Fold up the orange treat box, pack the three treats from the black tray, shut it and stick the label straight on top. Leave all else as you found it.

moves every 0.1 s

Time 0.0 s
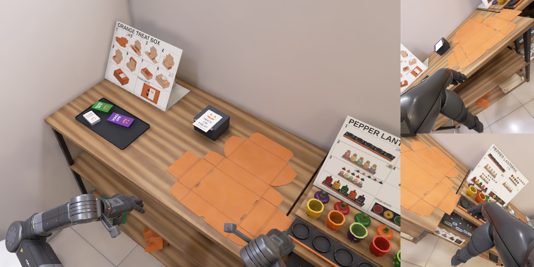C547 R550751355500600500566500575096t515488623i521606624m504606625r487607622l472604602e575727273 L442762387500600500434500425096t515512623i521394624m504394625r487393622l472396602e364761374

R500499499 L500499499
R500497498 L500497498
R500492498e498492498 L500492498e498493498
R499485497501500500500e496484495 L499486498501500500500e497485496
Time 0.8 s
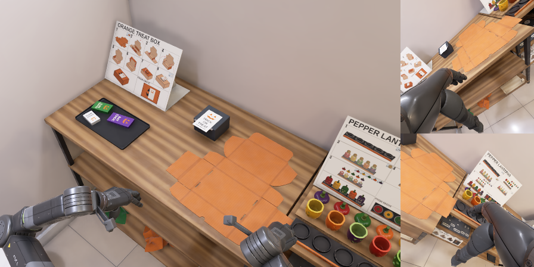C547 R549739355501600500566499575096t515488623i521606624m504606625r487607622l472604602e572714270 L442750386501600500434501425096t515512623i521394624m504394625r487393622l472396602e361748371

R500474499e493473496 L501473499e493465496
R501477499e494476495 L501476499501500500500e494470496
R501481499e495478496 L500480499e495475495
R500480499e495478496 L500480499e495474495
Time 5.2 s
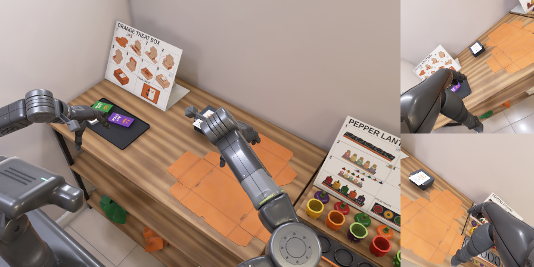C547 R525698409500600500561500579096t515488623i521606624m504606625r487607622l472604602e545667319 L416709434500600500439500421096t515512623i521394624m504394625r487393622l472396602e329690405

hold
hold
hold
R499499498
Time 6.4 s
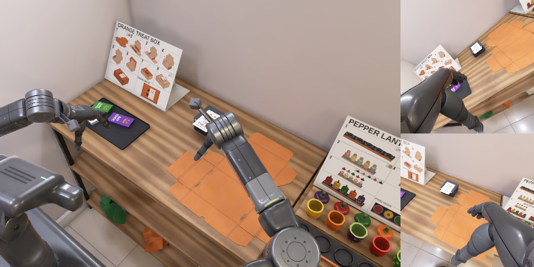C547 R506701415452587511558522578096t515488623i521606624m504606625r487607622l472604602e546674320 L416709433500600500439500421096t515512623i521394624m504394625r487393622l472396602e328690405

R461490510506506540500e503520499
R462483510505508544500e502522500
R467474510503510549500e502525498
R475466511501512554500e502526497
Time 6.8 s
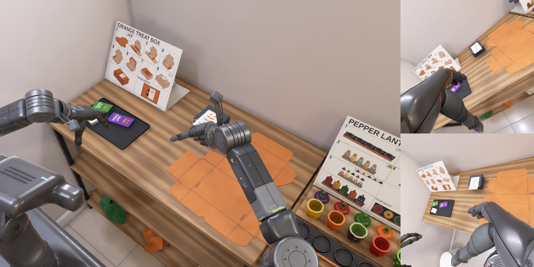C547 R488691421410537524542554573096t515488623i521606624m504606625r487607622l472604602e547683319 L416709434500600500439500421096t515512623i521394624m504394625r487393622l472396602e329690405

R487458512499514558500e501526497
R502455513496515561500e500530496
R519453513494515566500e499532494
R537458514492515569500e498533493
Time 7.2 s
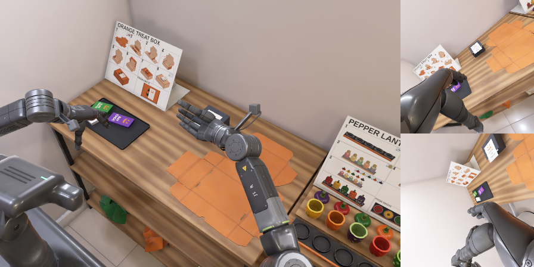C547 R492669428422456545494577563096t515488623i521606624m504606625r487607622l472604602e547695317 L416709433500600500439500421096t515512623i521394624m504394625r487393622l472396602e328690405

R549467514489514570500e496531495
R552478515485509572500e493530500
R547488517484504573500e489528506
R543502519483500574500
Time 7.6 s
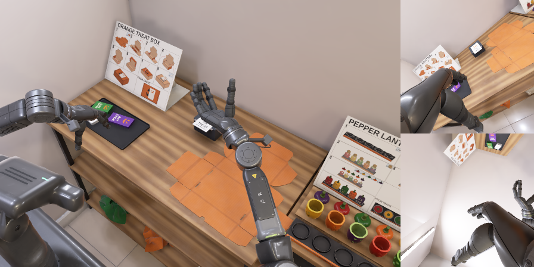C547 R515660436499425566429547552096t515488623i521606624m504606625r487607622l472604602e544707317 L416709433500600500439500421096t515512623i521394624m504394625r487393622l472396602e329690405

R541516520482497574500
R539530520482495576500
R533542517482495574500
R525555515482494574500
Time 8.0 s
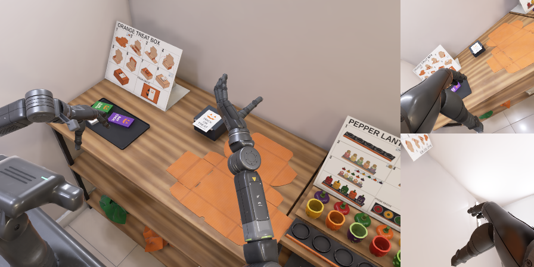C547 R533677446552480583417466544096t515488623i521606624m504606625r487607622l472604602e537717321 L416709434500600500439500421096t515512623i521394624m504394625r487393622l472396602e329690405

R514562513482494574500
R505569510481496574500
R506575503478501568500
R517574493476508551500
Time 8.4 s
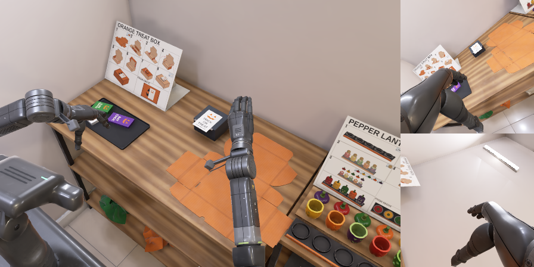C547 R537711449531555578480424562096t515488623i521606624m504606625r487607622l472604602e530727323 L416709434500600500439500421096t515512623i521394624m504394625r487393622l472396602e329690405

R528567483475514533500
R533560475475517523500e498506494
R532554470476518519500e502503494
R528548467478518517500e502502494
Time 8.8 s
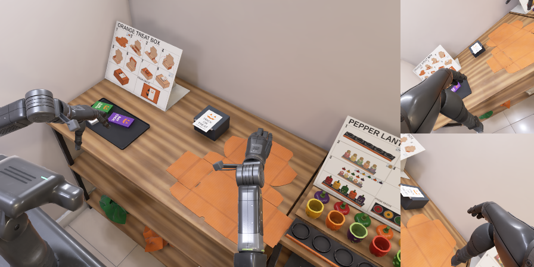C547 R549738437521587545522451584096t515488623i521606624m504606625r487607622l472604602e529730320 L416709433500600500439500421096t515512623i521394624m504394625r487393622l472396602e329690405

R523544466480517516500e502503494
R519537465482517514500e502502495
R516534465483517513500e502502495
R513528467485515511500
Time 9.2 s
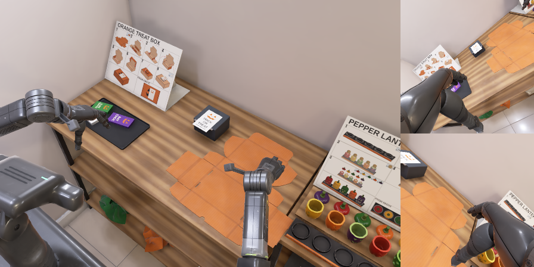C547 R557755422509598517551481584096t515488623i521606624m504606625r487607622l472604602e530732317 L416709433500600500439500421096t515512623i521394624m504394625r487393622l472396602e329690405

R511524469486514510500
R508520472488513508500
R506515476490511507500
R505511479492508505500
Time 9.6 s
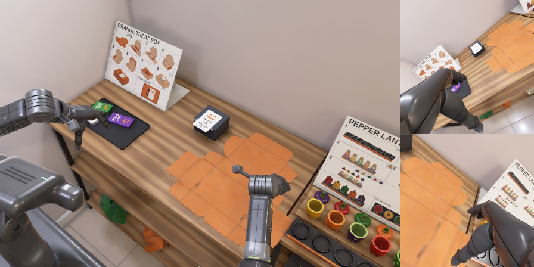C547 R559764410498600500566501575096t515488623i521606624m504606625r487607622l472604602e530733316 L416709434500600500439500421096t515512623i521394624m504394625r487393622l472396602e328690405

R504508484494506504500
R502505489496505503500
R501502493
R500500497
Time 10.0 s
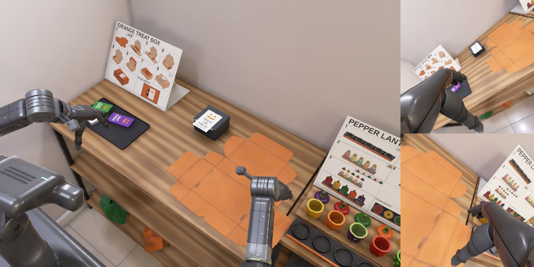C547 R560766406495600496570507571096t515488623i521606624m504606625r487607622l472604602e530733315 L416709434500600500439500421096t515512623i521394624m504394625r487393622l472396602e328690405

R500499498499500500500
R500499499
hold
R502502500 L504502501
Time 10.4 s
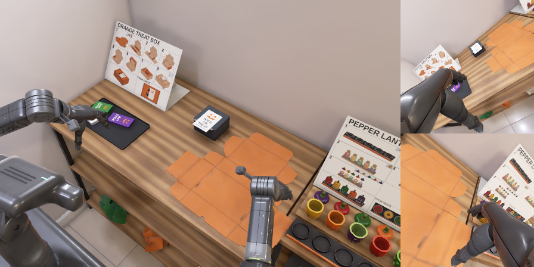C547 R560766406495600495570507571096t515488623i521606624m504606625r487607622l472604602e530733315 L416709434500600500439500421096t515512623i521394624m504394625r487393622l472396602e328690405

R508515501 L516514507
R513528502501500500500 L530526513499500501500
R516534503 L537532516
R515531503 L538532516
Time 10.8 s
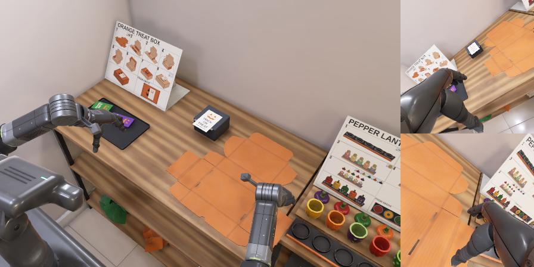C547 R566778408495600495570507571096t515488623i521606624m504606625r487607622l472604602e529734316 L429720440499600498439498421096t515512623i521394624m504394625r487393622l472396602e342705413

R508517501 L536532515500499501500
R502504499 L535532515
L534532515
R500499498 L535532516500500500500
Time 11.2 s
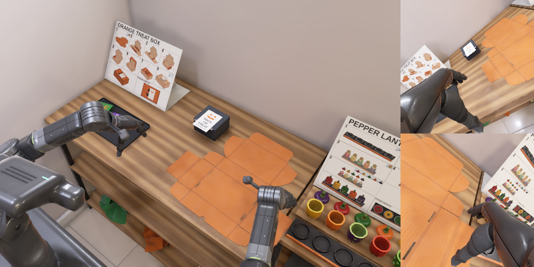C547 R567780408495600495570507571096t515488623i521606624m504606625r487607622l472604602e528734317 L444735447498600498439497421096t515512623i521394624m504394625r487393622l472396602e357716417

L536533516
L536533517500499500500
L535532517500499500500
L535532516
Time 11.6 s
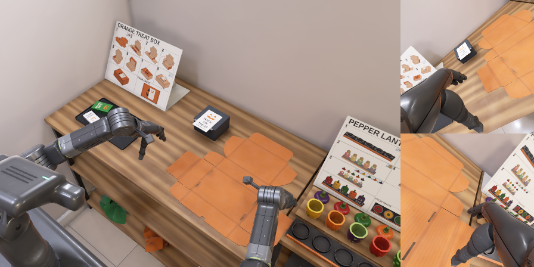C547 R567781408495600495570507571096t515488623i521606624m504606625r487607622l472604602e528734317 L459749454497600496439495421096t515512623i521394624m504394625r487393622l472396602e371724418

L535532516500499500500
L535533516
L535532517
L534532517500500500500
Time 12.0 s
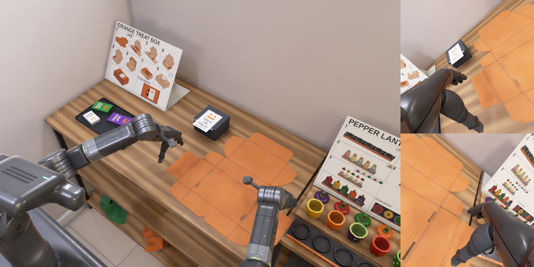C547 R567781408495600495570507571096t515488623i521606624m504606625r487607622l472604602e528734317 L475763462496600495440494420096t515512623i521394624m504394625r487393622l472396602e387728417

L534532517
L534532517500499500500
L535533517
L531529516
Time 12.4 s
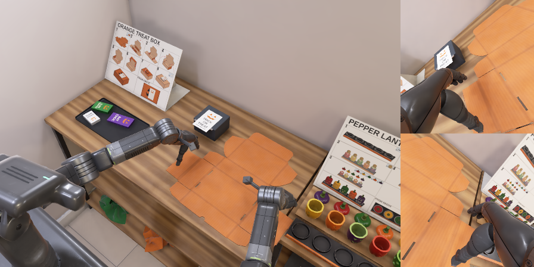C547 R567781408495600495570507571096t515488623i521606624m504606625r487607622l472604602e528734317 L490777469495600494440492420096t515512623i521394624m504394625r487393622l472396602e406728414

L518518509
L504505503
hold
hold
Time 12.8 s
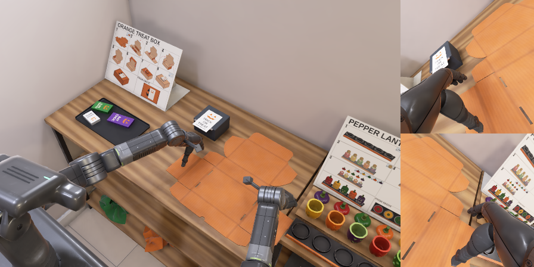C547 R567781408495600495570507571096t515488623i521606624m504606625r487607622l472604602e528734317 L493780470496600495440493420096t515512623i521394624m504394625r487393622l472396602e412727413

hold
hold
hold
R499498499 L499498499
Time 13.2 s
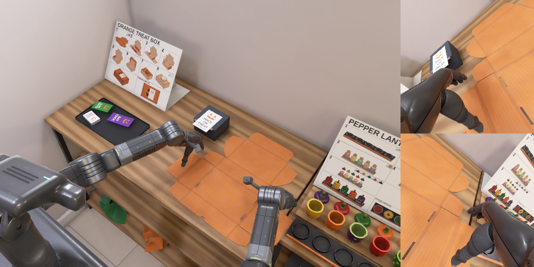C547 R567781408495600495570507571096t515488623i521606624m504606625r487607622l472604602e528734317 L493780471496600495440493420096t515512623i521394624m504394625r487393622l472396602e412727413

hold
hold
hold
R500505499 L499505499
R500511499 L500512499
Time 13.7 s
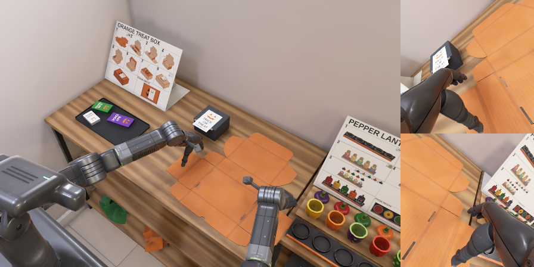C547 R567781408495600495570507571096t515488623i521606624m504606625r487607622l472604602e528734317 L493781471496600495440494420096t515512623i521394624m504394625r487393622l472396602e412727413

R500515499 L500515499
R500514499 L500514499
R500514498 L499514499
R500513499 L500513498
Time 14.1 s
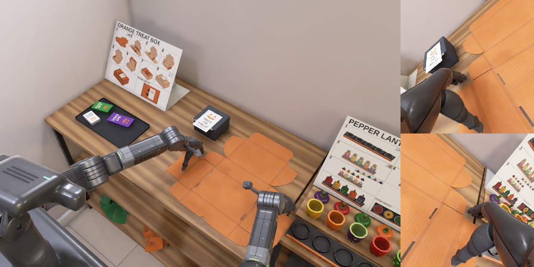C547 R567788407495600495570507571096t515488623i521606624m504606625r487607622l472604602e527735317 L493788471496600495440493420096t515512623i521394624m504394625r487393622l472396602e414729411

R499508499 L500508498
hold
hold
hold
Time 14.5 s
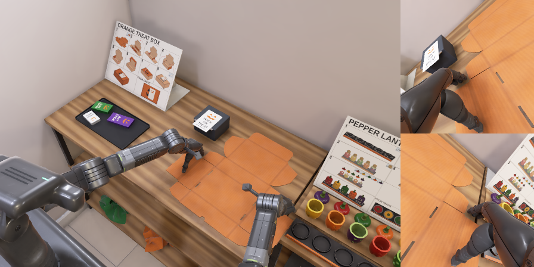C547 R567790407496600496570506571096t515488623i521606624m503606625r487607622l472604602e526736318 L493790470496600495440494420096t515512623i521394624m504393625r487393622l472396602e415729410

R496501495 L496500496
R491501489 L491500490499500501500
R484501483m501499501 L483500483e474510502
R479501478499499501500m501497501e502513475 L477500477
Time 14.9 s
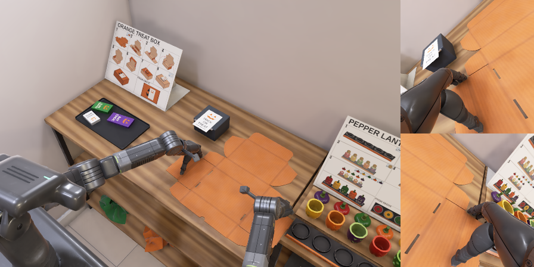C547 R564790404496600496570506571096t515488623i521606624m504609625r487607622l472604602e526739312 L490790467496600495440494420096t515512623i521394624m504392625r487393622l472396602e409732411

R477501477m501496501e502512474 L474500475499499500500m500503501
R477501477499499501500 L474500475499498500500
R478501477499499501500m500495501 L475500476m500503501
R478501478499499501500 L476500476499499501500
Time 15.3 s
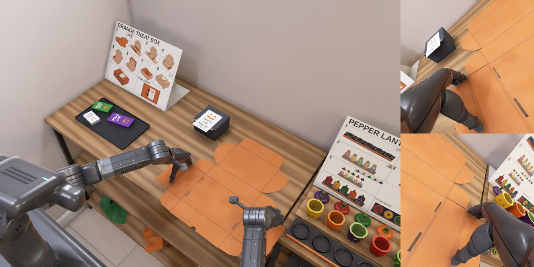C547 R555790395496600496569505572096t515488623i521606624m505608625r487607622l472604602e526744301 L480790457497600495442494419096t515512623i521394624m504393625r487393622l472396602e394738410

R478501477499499501500m499495501 L475500475
R478501477499499501500 L475500476499499501500
R477501477499499501500 L475500475m500503500
R478501478m500496501 L475501476499499501500
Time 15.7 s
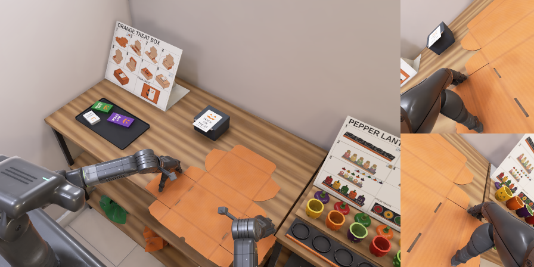C547 R546790386496600497568505573096t515488623i521606624m504607625r487607622l472604602e525748291 L470790447496600495443494418096t515512623i521394624m504393625r487393622l472396602e381741407

R478501478499499501500m500496501 L475501476e473500495
R479501479 L476500477499499501500
R486501486498499501500 L485500485
R495500494499498501500 L494498495499500500500m500502501
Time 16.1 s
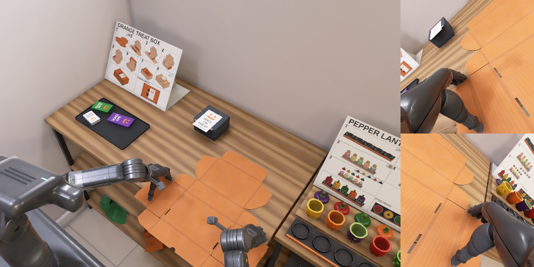C547 R538790379497600496567505574096t515488623i521606624m504606625r487607622l472604602e523750284 L461790438496600495444494418096t515512623i521394624m504394625r487393622l472396602e371741404

R503490499500493500500 L499488503501506499500
R508477500502487499500 L500476508502513498500
R508468500504484498500m500501500 L499469507503516497500m500499500
R505469498504485498500m500503499 L497470503503515497500m500498499
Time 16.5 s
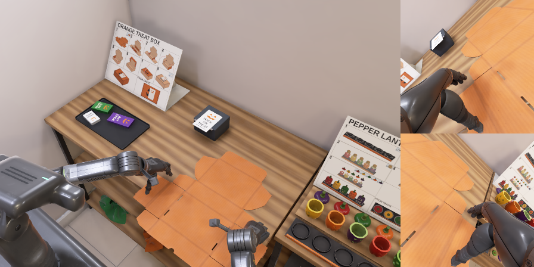C547 R541782379499600499554502584096t515488623i521606624m504603626r487607622l472604602e528746281 L461782441498600498432498427096t515512623i521394624m504396626r487393622l472396602e367736408

R501481497502491498500 L498480500502510498500
R500492498
hold
hold
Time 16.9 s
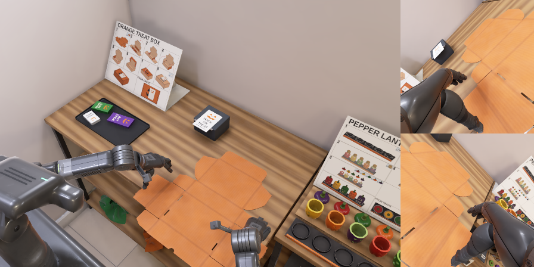C547 R541777378501600500547499588096t515488623i521606624m504606625r487607622l472604602e531744279 L460777441500600500425500434096t515512623i521394624m504394625r487393622l472396602e365734409

hold
hold
Lt505497501i500498499m500499500
Lt534476502i501491496m500492499r500497499
Lt557446489i503475486m500475494r499488496l498496497
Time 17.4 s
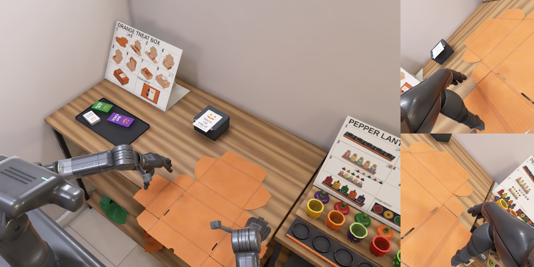C547 R541777379501600500547499588096t515488623i521606624m504606625r487607622l472604602e530744279 L461777441500600500425500433096t525507625i521393624m504392625r487393621l472396602e365734409

Lt553420469i505465476m500462484r497476488l494493495
Lt515412454i505472477m500465480r496473484l491487489
Lt486435462m500483488r497481487l490484486
Li501495494m500491491r498490492l494489489
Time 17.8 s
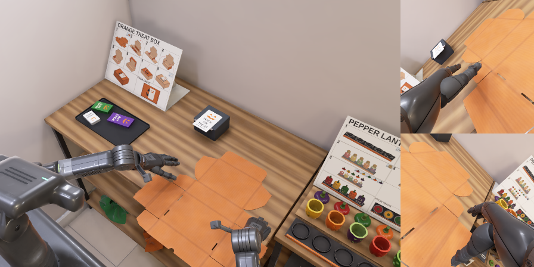C547 R541777379501600500547499588096t515488623i521606624m504606625r487607622l472604602e530744279 L461777441500600500425500433039t572410582i526360602m504351606r484364606l464385595e365734409

Lt486488494r499491491l497494493
Lt492495498i500496496l499497496
Rt505503501i500502499m500501500 Ll499496495
Rt533524502i501509496m500508499r500503499
